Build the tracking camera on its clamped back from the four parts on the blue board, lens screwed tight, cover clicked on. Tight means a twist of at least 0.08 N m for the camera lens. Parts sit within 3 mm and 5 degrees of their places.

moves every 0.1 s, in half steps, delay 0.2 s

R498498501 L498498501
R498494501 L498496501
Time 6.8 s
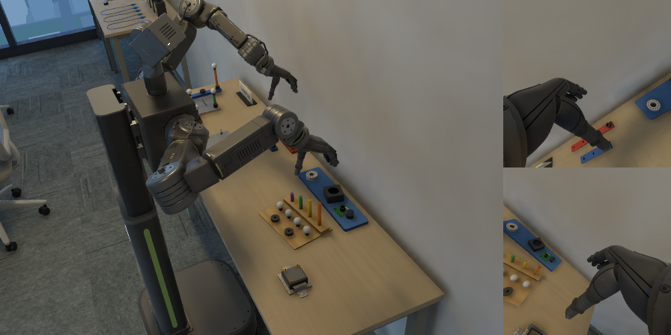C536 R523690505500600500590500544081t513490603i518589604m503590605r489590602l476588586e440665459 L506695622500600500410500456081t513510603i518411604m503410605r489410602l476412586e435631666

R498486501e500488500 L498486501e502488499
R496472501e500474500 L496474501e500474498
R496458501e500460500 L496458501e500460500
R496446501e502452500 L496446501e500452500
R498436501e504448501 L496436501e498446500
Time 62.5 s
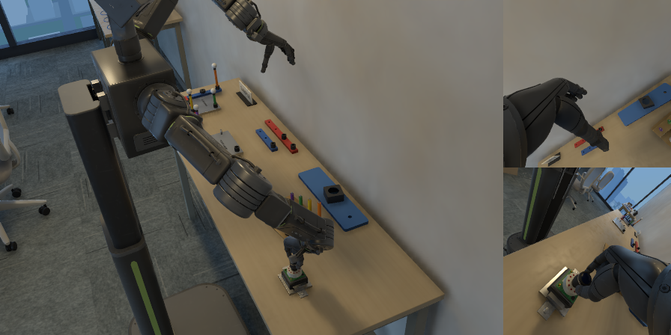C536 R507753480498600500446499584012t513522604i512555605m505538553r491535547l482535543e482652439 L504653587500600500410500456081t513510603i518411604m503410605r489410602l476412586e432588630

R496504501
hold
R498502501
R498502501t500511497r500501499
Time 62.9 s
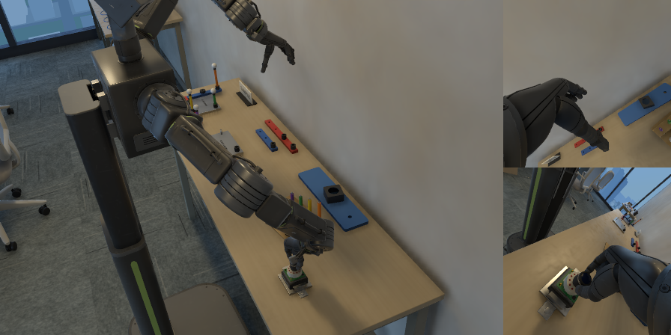C536 R507754480498600500446499584012t513522604i512555605m505538553r491535547l482535543e482653439 L504653587500600500410500456081t513510603i518411604m503410605r489410602l476412586e432588630

hold
hold
hold
Ri502489497
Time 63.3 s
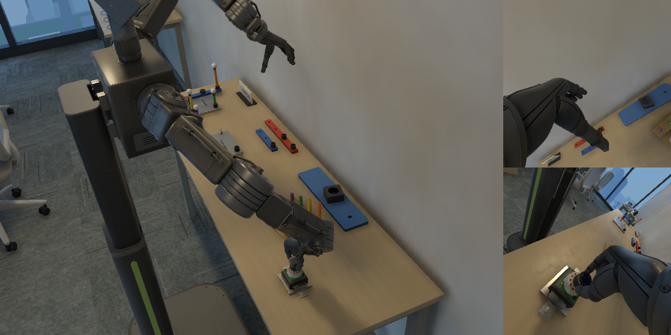C536 R507754480498600500446499584012t513522604i512555605m505538553r492536547l482535543e482653439 L504653587500600500410500456081t513510603i518411604m503410605r489410602l476412586e432588630

Rt500500499i500500499m500500501r500500501l500500501
Rt500495500i500505500m500500502r500499502
Rt496496500i503504500m500500503l500499502
Rt490499500i509501500r500499502
Rt486504500i513496500m500500502r500500502l501499502
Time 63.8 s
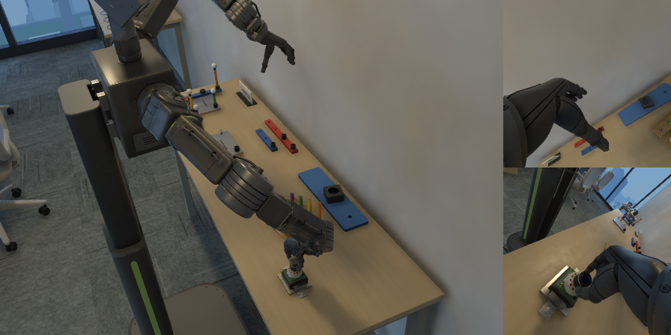C536 R507754480498600500446499584016t513520604i512558605m505538554r492536548l482535544e482653439 L504653587500600500410500456081t513510603i518411604m503410605r489410602l476412586e432588630

Rt487507500i513493500
R498500500t494508500i506492500m500500501
Rt503511500i498490499m500500501r500500501l500500501
Rt510513499i493487497
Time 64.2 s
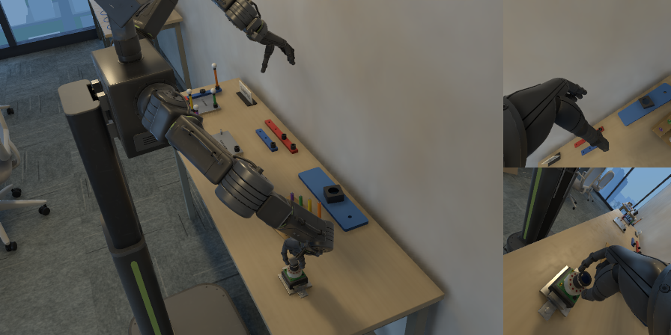C536 R507754480498600500446499584011t498522604i527555605m505538556r492535550l482534546e482653439 L504653587500600500410500456081t513510603i518411604m503410605r489410602l476412586e432588630

Rt512509500m500500501
Ri494490496
R498498501t511507499
Rt511508498i494490496
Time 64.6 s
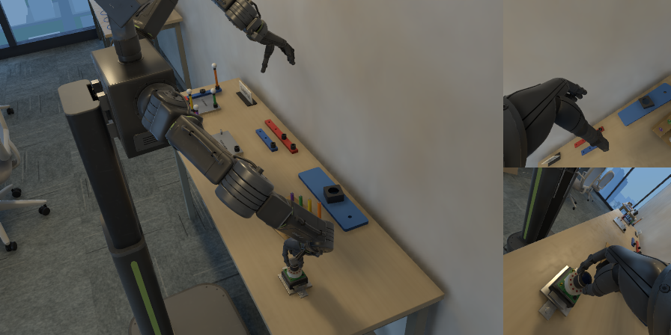C536 R507754480498600500446499584004t501528605i525551606m505538557r492535551l482534547e482653439 L504653587500600500410500456081t513510603i518411604m503410605r489410602l476412586e432588630

Rt511509497i493490496m500500501
Rt511510496r500500501
Rt511511496i493489495
Rt510512496
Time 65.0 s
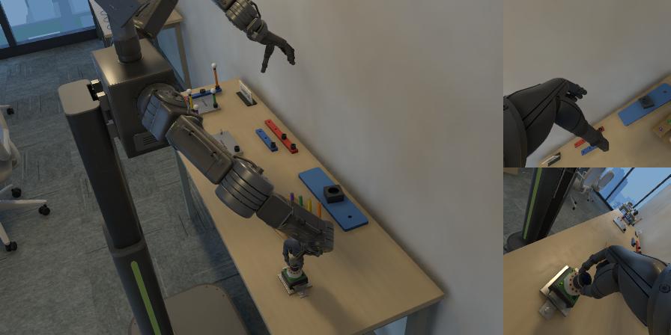C536 R507754480498600500446499584008t505525605i521553606m505538558r492535551l482534547e482653439 L504653587500600500410500456081t513510603i518411604m503410605r489410602l476412586e432588630

Rt509513496l500500501
Rt503500500i497500500
Rt501497500i498503500
Rt500495500i499505500
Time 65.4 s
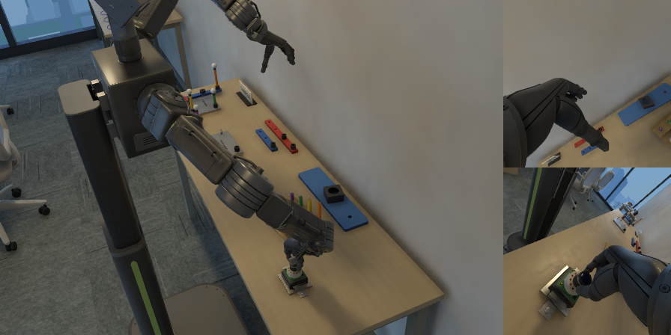C536 R507754480498600500446499584012t512522604i514555605m505538558r492535552l482534547e482653439 L504653587500600500410500456081t513510603i518411604m503410605r489410602l476412586e432588630

Rt499496500i502503500
Rt493499500i507501500
Rt488503500i512497500
Rt486507500i513494500
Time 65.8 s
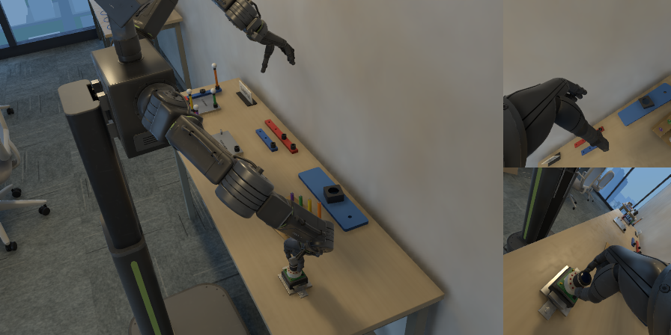C536 R507754480498600500446499584019t511518605i515559606m505538558r492535552l482534547e482653439 L504653587500600500410500456081t513510603i518411604m503410605r489410602l476412586e432588630

Rt491508499i509493499
Rt499510500i501491499
Rt507512499i494488497
Rt510513498i492486496
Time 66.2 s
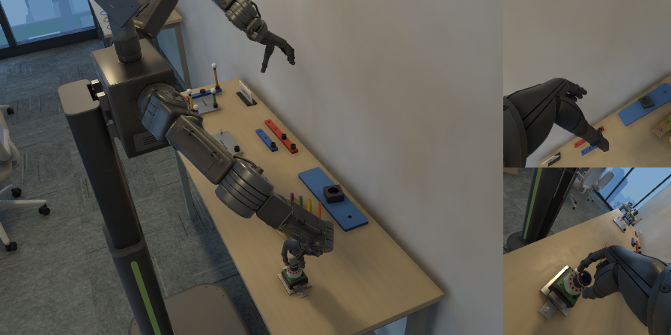C536 R507754480498600500446499584009t498524604i528553605m505538558r492535552l482534547e482653439 L504653587500600500410500456081t513510603i518411604m503410605r489410602l476412586e432588630

Rt511508499i494490497
Rt510506499i495491497
Rt511506499i495491497
Rt511507498i494491496
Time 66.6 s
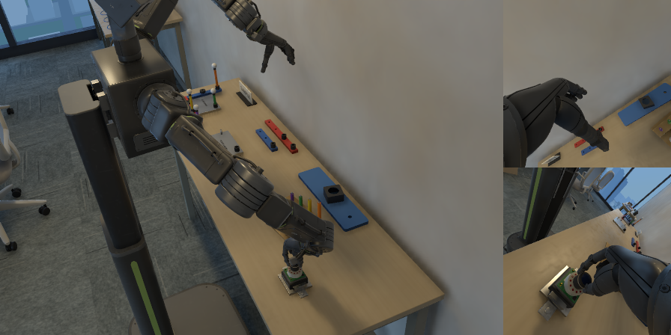C536 R507754480498600500446499584002t502529604i524550605m505538558r492535552l482534547e482653439 L504653587500600500410500456081t513510603i518411604m503410605r489410602l476412586e432588630

Rt511508497i494491495
Rt511509496i494490495
Rt511510496i495489495
Rt510512496i496488496
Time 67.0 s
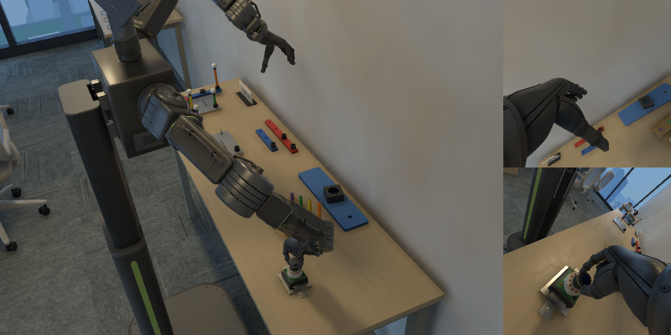C536 R507754480498600500446499584008t505525604i520553605m505538558r492535552l482534547e482653439 L504653587500600500410500456081t513510603i518411604m503410605r489410602l476412586e432588630

hold
Rt502498500i497502500
Rt501495500i499504500
Rt499495500i500504500
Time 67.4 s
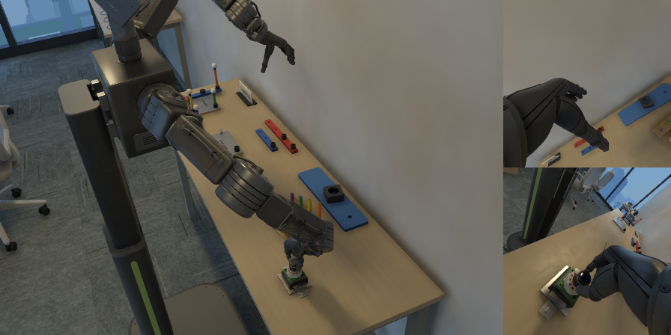C536 R507754480498600500446499584011t513523604i514555605m505538558r492535552l482534547e482653439 L504653587500600500410500456081t513510603i518411604m503410605r489410602l476412586e432588630

Rt495497500i504502500
Rt489501500i510499500
Rt486505500i513495500
Rt488507500i512494500
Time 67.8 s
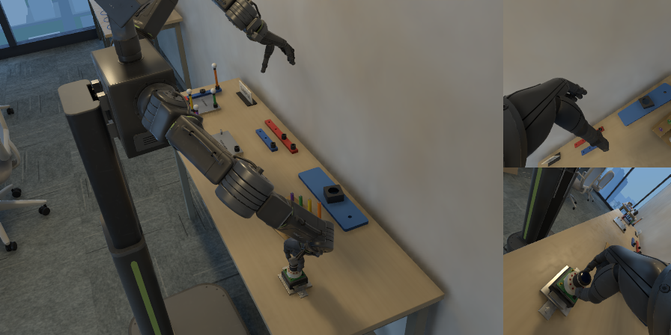C536 R507754480498600500446499584018t510518604i515559605m505538558r492535552l482534547e482653439 L504653587500600500410500456081t513510603i518411604m503410605r489410602l476412586e432588630

Rt496509500i505492499
Rt505511499i497489498
Rt510514498i492486496
Rt511508499i493490497
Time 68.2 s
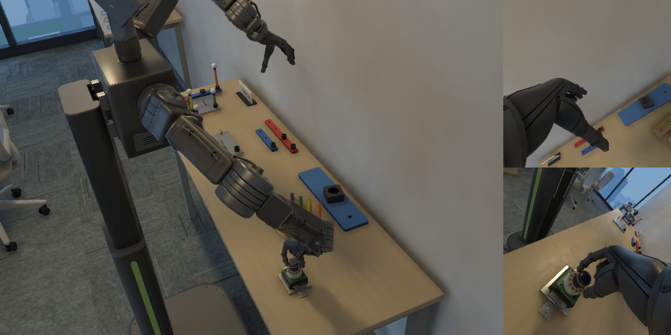C536 R507754480498600500446499584007t498526604i528552605m505538558r492535552l482534547e482653439 L504653587500600500410500456081t513510603i518411604m503410605r489410602l476412586e432588630

hold
Rt511506499
Rt511507498i494491496
Rt512508498
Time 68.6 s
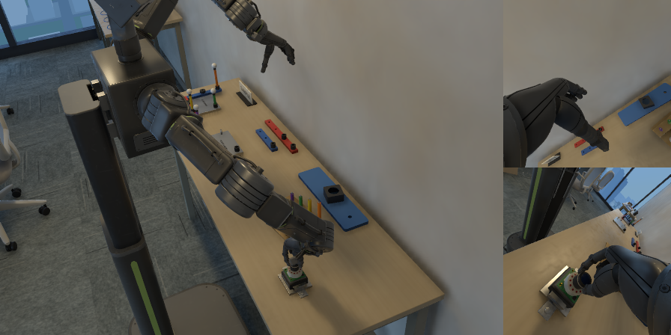C536 R507754480498600500446499584005t502527604i524551605m505538558r492535552l482534547e482653439 L504653587500600500410500456081t513510603i518411604m503410605r489410602l476412586e432588630

Rt511509497i493490496
Rt511511497
Rt510512496i495488496
Rt509513496
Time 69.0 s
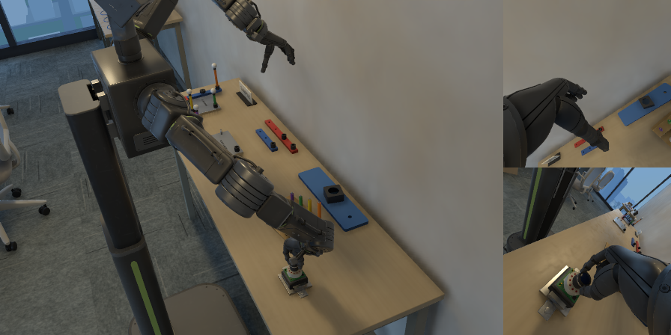C536 R507754480498600500446499584010t507523604i517554606m505538558r492535552l482534547e482653439 L504653587500600500410500456081t513510603i518411604m503410605r489410602l476412586e432588630

Rt504499500i496501500
Rt502496500i498503500
Rt501495500i500505500
Rt498496500i503503500
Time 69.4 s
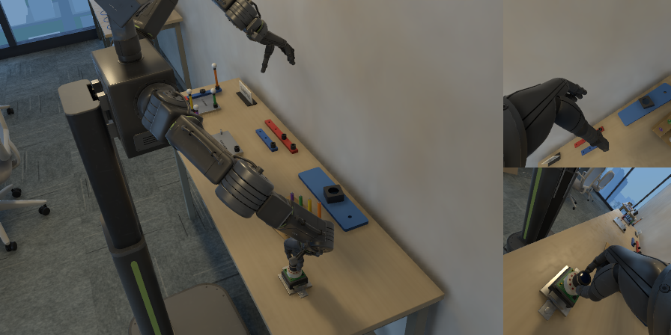C536 R507754480498600500446499584013t512522604i513556606m505538558r492535552l482534547e482653439 L504653587500600500410500456081t513510603i518411604m503410605r489410602l476412586e432588630

Rt492499500i508501500
Rt487504500i513496500
Rt486507500i513493500
Rt492508499i507492499
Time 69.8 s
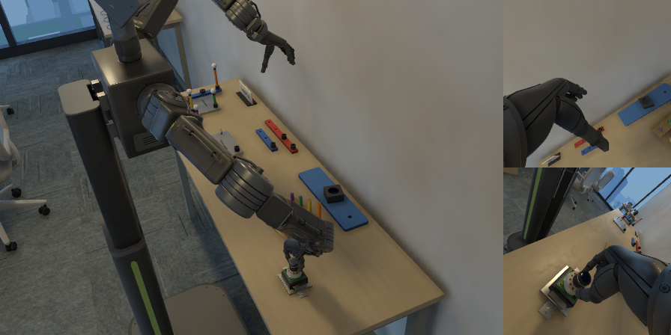C536 R507754480498600500446499584017t505518605i520559606m505538558r492535552l482534547e482653439 L504653587500600500410500456081t513510603i518411604m503410605r489410602l476412586e432588630

Rt501510499i499490498
Rt509513499i494488497
Rt511513498i493487496
Rt510507499i494491497
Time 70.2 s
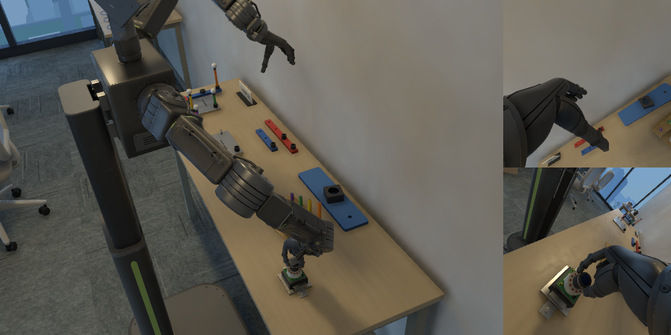C536 R507754480498600500446499584004t499527604i526550605m505538558r492535552l482534547e482653439 L504653587500600500410500456081t513510603i518411604m503410605r489410602l476412586e432588630

Rt510506499
Ri494491496
Rt511507498i494491496
Rt511509497
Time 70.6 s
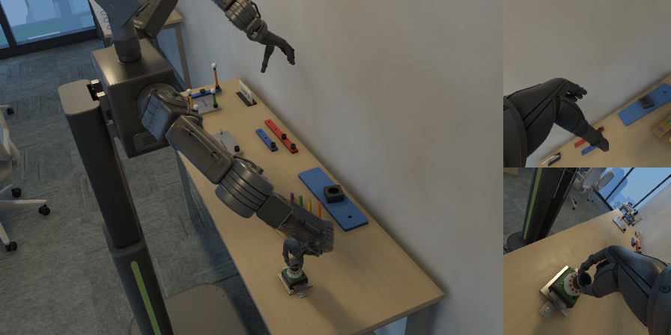C536 R507754480498600500446499584005t502527604i523551606m505538558r492535552l482534547e482653439 L504653587500600500410500456081t513510603i518411604m503410605r489410602l476412586e432588630

Rt512510497i494490496
Rt511511496
Rt510512496i495488495
Ri498487496
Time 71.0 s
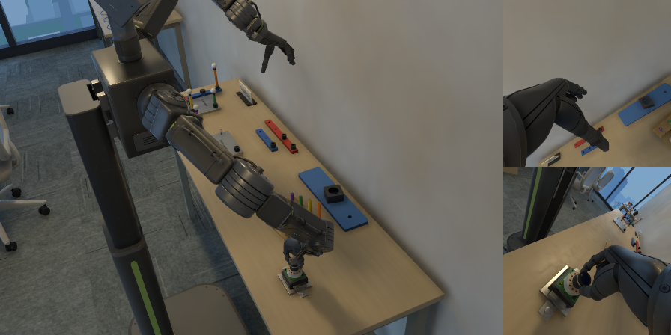C536 R507754480498600500446499584010t508523604i517555606m505538558r492535552l482534547e482653439 L504653587500600500410500456081t513510603i518411604m503410605r489410602l476412586e432588630

Rt502498500i497502500
Rt501495500i500505500
Rt499495500i501504500
Rt494497500i505502500
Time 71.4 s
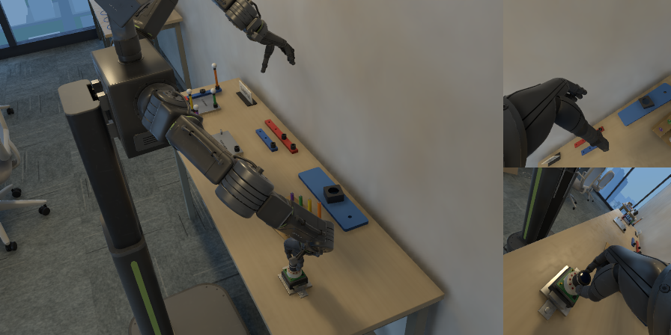C536 R507754480498600500446499584014t512521604i513557606m505538558r492535552l482534547e482653439 L504653587500600500410500456081t513510603i518411604m503410605r489410602l476412586e432588630

Rt489501500i511498500
Rt486506500i514494500
Rt489508500i510493499
Rt497509500i503491499
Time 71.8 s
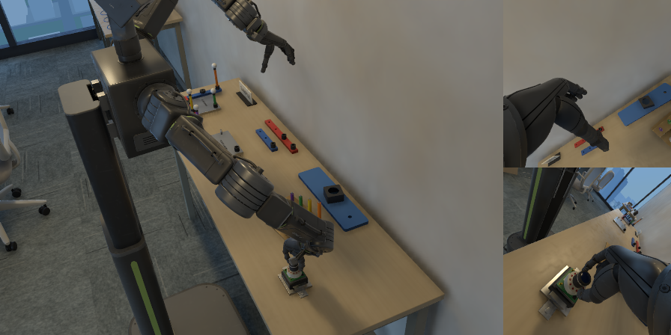C536 R507754480498600500446499584016t503520604i523558606m505538558r492535552l482534547e482653439 L504653587500600500410500456081t513510603i518411604m503410605r489410602l476412586e432588630

Rt506512499i496488497
Rt510513498i492486496
Rt511508499i493490497
Rt511506499i494491497
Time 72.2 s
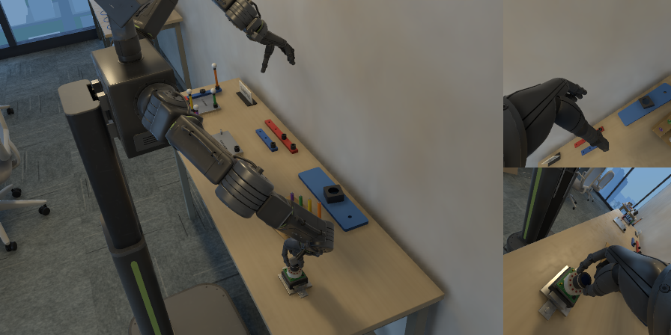C536 R507754480498600500446499584003t500528604i526549605m505538558r492535552l482534547e482653439 L504653587500600500410500456081t513510603i518411604m503410605r489410602l476412586e432588630

Ri494491496
Rt511508498
Rt512509498i494490496
Rt512510497i494490496
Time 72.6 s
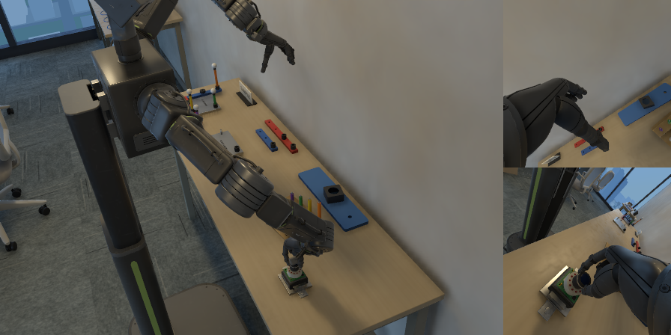C536 R507754480498600500446499584006t502526604i523551606m505538558r492535552l482534547e482653439 L504653587500600500410500456081t513510603i518411604m503410605r489410602l476412586e432588630

Rt512511497i494489496
Rt511512496i495488496
Rt509513496
Rt503499500i497501500
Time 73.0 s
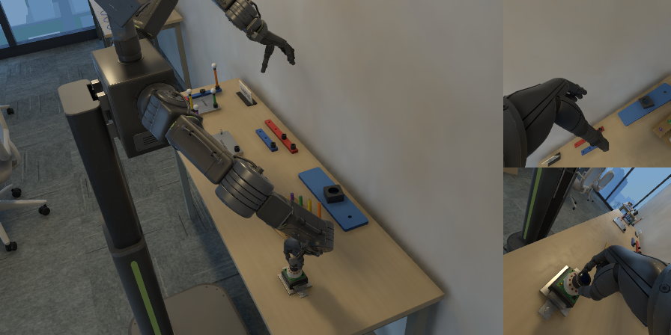C536 R507754480498600500446499584011t510523605i515555606m505538558r492535552l482534547e482653439 L504653587500600500410500456081t513510603i518411604m503410605r489410602l476412586e432588630

Rt501495500i499504500
Rt500494500i500505500
Rt497496499i504503499
Rt491500500i509500500
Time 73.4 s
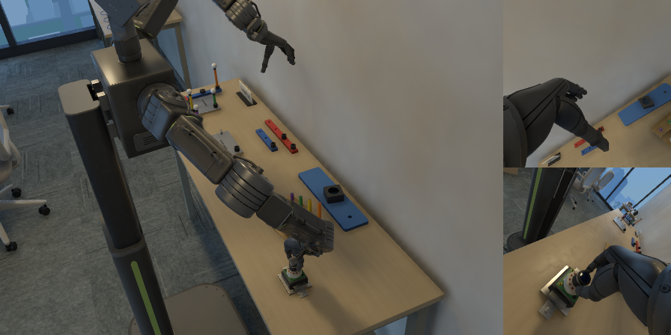C536 R507754480498600500446499584015t512520605i512558606m505538558r492535552l482534547e482653439 L504653587500600500410500456081t513510603i518411604m503410605r489410602l476412586e432588630

Rt486505500i513495500
Rt486507500i512493500
Rt494509499i506492499
Rt503511499i498490498
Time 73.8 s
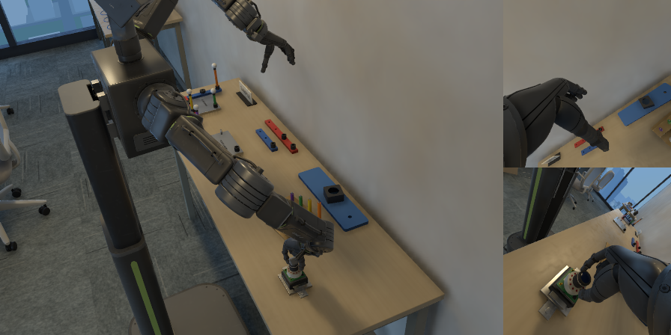C536 R507754480498600500446499584015t502520605i523557606m505538558r492535552l482534547e482653439 L504653587500600500410500456081t513510603i518411604m503410605r489410602l476412586e432588630

Rt510513499i493487497
Rt512509500
Ri494490497
Rt511507499
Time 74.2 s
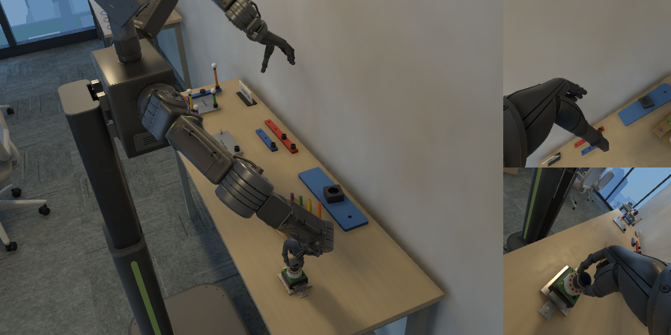C536 R507754480498600500446499584004t500528604i525550605m505538558r492535552l482534547e482653439 L504653587500600500410500456081t513510603i518411604m503410605r489410602l476412586e432588630

Ri494490496
Rt511509497i494490495
Rt511509497i493489495
Rt512510496i494489495
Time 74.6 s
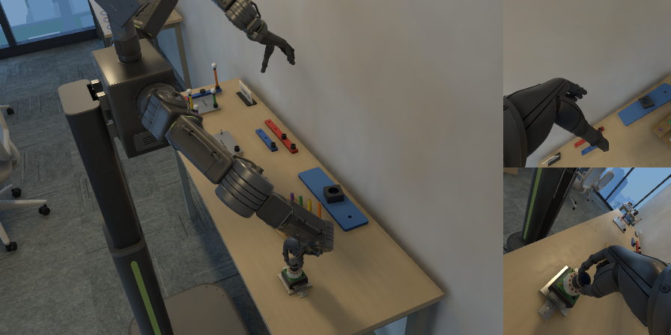C536 R507754480498600500446499584006t503526605i523552606m505538558r492535552l482534547e482653439 L504653587500600500410500456081t513510603i518411604m503410605r489410602l476412586e432588630

Ri495488496
Rt510513496i497487496
Rt503499500i496500500
Rt502497500i498503500
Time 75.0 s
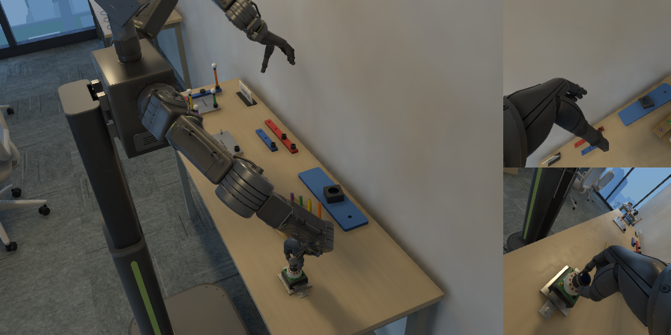C536 R507754480498600500446499584011t510523604i515555606m505538558r492535552l482534547e482653439 L504653587500600500410500456081t513510603i518411604m503410605r489410602l476412586e432588630

Rt500495500i499504500
Rt499496500i502503500
Rt493498500i507501500
Rt488503500i512497500
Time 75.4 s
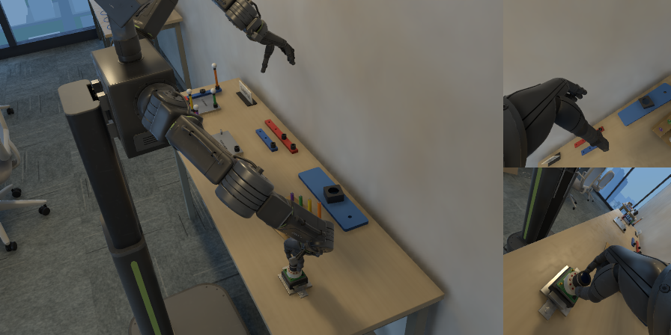C536 R507754480498600500446499584016t512519604i512558606m505538558r492535552l482534547e482653439 L504653587500600500410500456081t513510603i518411604m503410605r489410602l476412586e432588630

Rt485506500i513494500
Rt491508500i509493500
Rt499510500i501491499
Rt508513499i495488497
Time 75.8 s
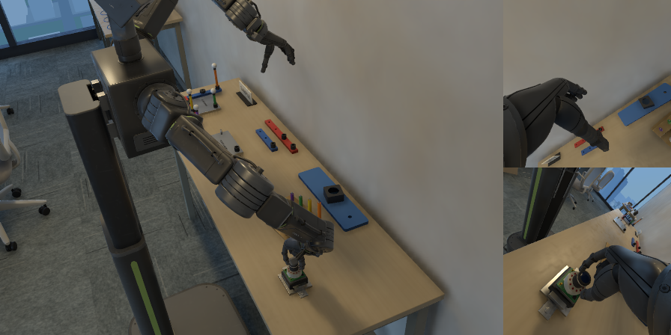C536 R507754480498600500446499584013t499521605i526556606m505538558r492535552l482534547e482653439 L504653587500600500410500456081t513510603i518411604m503410605r489410602l476412586e432588630

Rt510513498i492486495
Rt511508499i494490496
Ri494490496
Rt512507499i494490496
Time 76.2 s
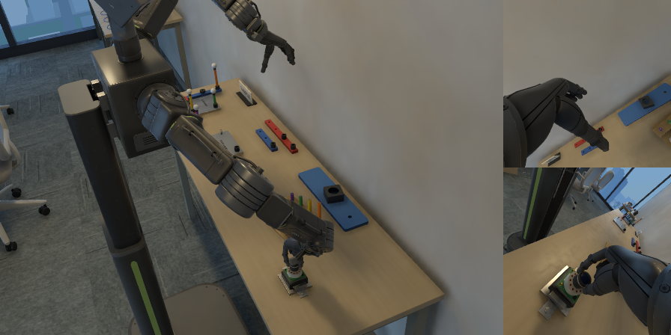C536 R507754480498600500446499584003t500529604i525550606m505538558r492535552l482534547e482653439 L504653587500600500410500456081t513510603i518411604m503410605r489410602l476412586e432588630

Rt511508498i493490496
Rt512509497
Rt512510496i494489495
R498500500t511511496i495489495
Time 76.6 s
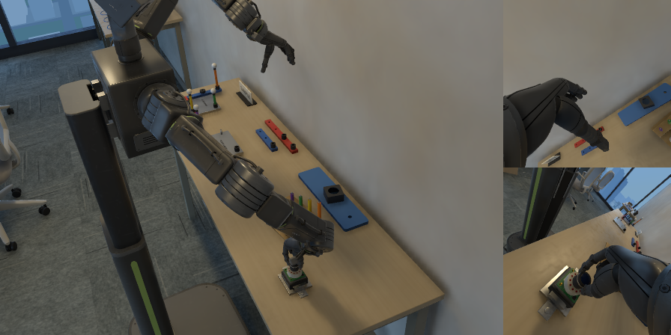C536 R507754480498600500446499584007t504525605i522552606m505538558r492535552l482534547e482653439 L504653587500600500410500456081t513510603i518411604m503410605r489410602l476412586e432588630

Ri495488496
Rt508513496
Rt502498500i497501500
Rt500495500i499504500
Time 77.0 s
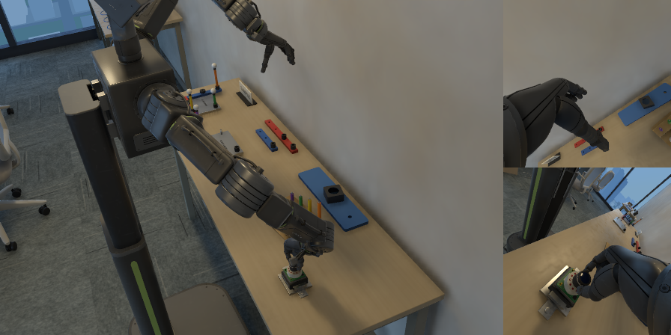C536 R507754480498600500446499584011t511523604i514555606m505538558r492535552l482534547e482653440 L504653587500600500410500456081t513510603i518411604m503410605r489410602l476412586e432588630

Rt499494500i501504500
Rt495497500i505503500
Rt489501500i510499500
Rt486505500i513495500
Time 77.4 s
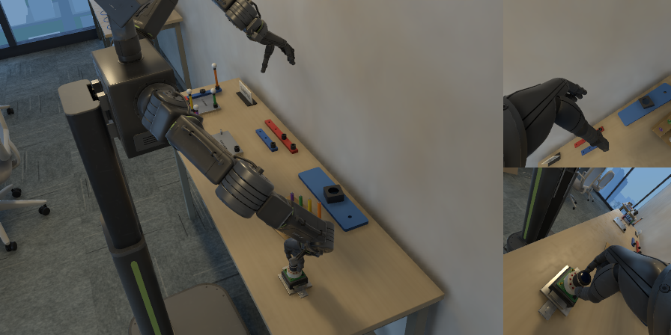C536 R507754480498600500446499584018t513519604i513559606m505538558r492535552l482534547e482653440 L504653587500600500410500456081t513510603i518411604m503410605r489410602l476412586e432588630

Rt487507500i511493500
Rt496509500i505492499
Rt505512499i497489498
Rt511514498i493486496
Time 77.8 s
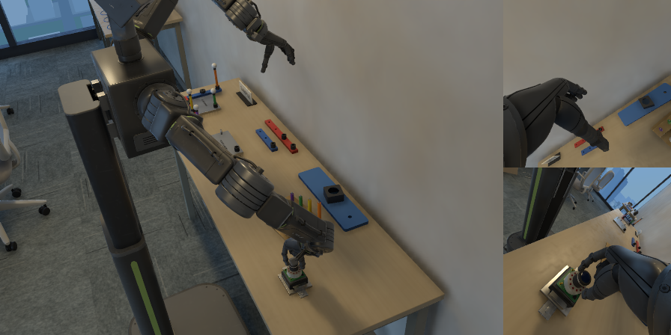C536 R507754480498600500446499584011t497522605i527555606m505538558r492535552l482534547e482653440 L504653587500600500410500456081t513510603i518411604m503410605r489410602l476412586e432588630

Rt511508499i493489497
Rt510506499i494491497
hold
Rt510507498i494491496
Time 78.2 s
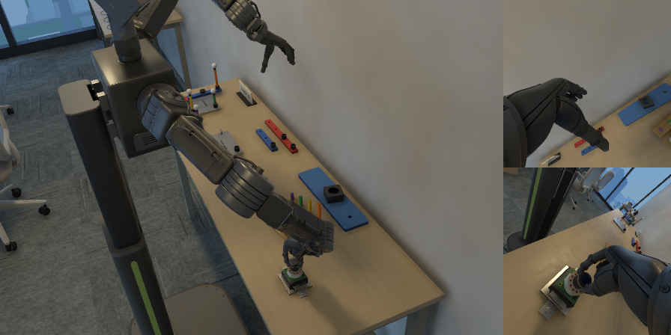C536 R507754480498600500446499584002t502530604i525549605m505538558r492535552l482534547e482653440 L504653587500600500410500456081t513510603i518411604m503410605r489410602l476412586e432588630

Rt511508498i494491496
Rt511509497i494490496
Rt511510496i495489495
Rt510511496i495488496
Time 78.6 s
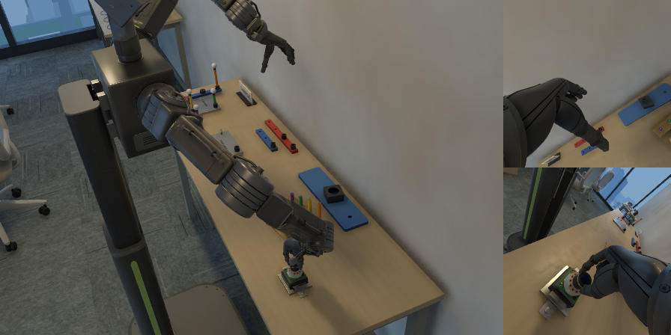C536 R507754480498600500446499584007t505526605i520553606m505538558r492535552l482534547e482653440 L504653587500600500410500456081t513510603i518411604m503410605r489410602l476412586e432588630

Rt509512496
Rt503499500i496501500
Rt501496500i499503500
Rt500495500i500504500
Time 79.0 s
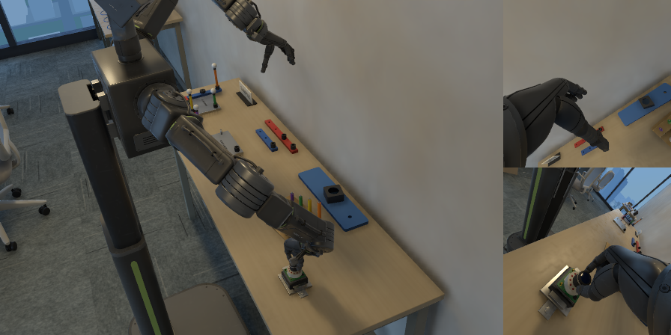C536 R507754480498600500446499584011t513523604i513555606m505538558r492535552l482534547e482653440 L504653587500600500410500456081t513510603i518411604m503410605r489410602l476412586e432588630

Rt497496499i503503499
Rt492499500i508501500
Rt487503500i513497500
Rt486507500i513494500
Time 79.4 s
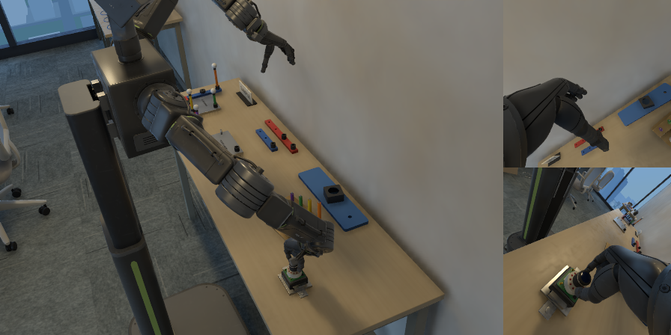C536 R507754480498600500446499584018t511518604i514559605m505538558r492535552l482534547e482653440 L504653587500600500410500456081t513510603i518411604m503410605r489410602l476412586e432588630

Rt492508500i507492499
Rt501511499i500490498
Rt509513499i494487497
Rt511513498i493487496
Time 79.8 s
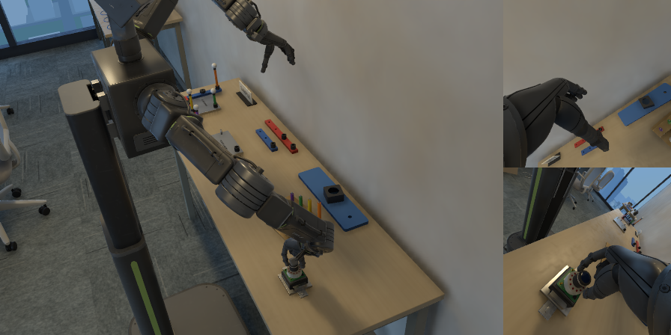C536 R507754480498600500446499584009t497524604i527553605m505538558r492535552l482534547e482653440 L504653587500600500410500456081t513510603i518411604m503410605r489410602l476412586e432588630

Rt510507500i494491498
Rt510506499i494491497
Rt511506499i494491496
Rt511507498i493490496
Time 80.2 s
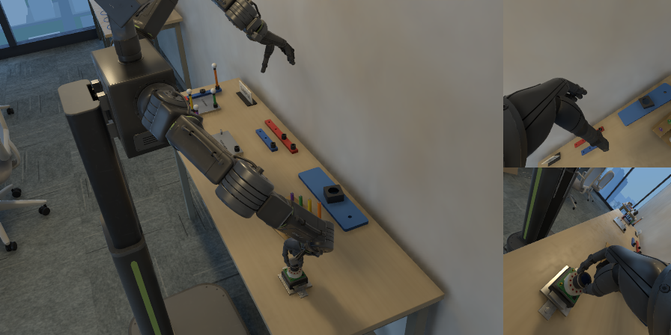C536 R507754480498600500446499584002t501529604i525550606m505538558r492535552l482534547e482653440 L504653587500600500410500456081t513510603i518411604m503410605r489410602l476412586e432588630

Rt511508497i493490495
Rt512509497
Rt511511496i495488495
Rt510513496i497488496
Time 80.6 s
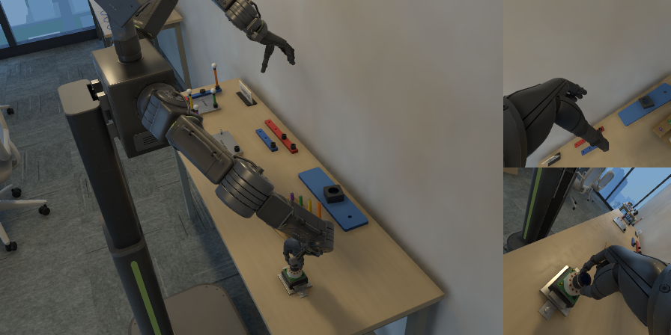C536 R507754480498600500446499584009t505524604i519554606m505538558r492535552l482534547e482653440 L504653587500600500410500456081t513510603i518411604m503410605r489410602l476412586e432588630

hold
Rt502498500i498502500
Rt501495500i499505500
Rt499495500i501504500
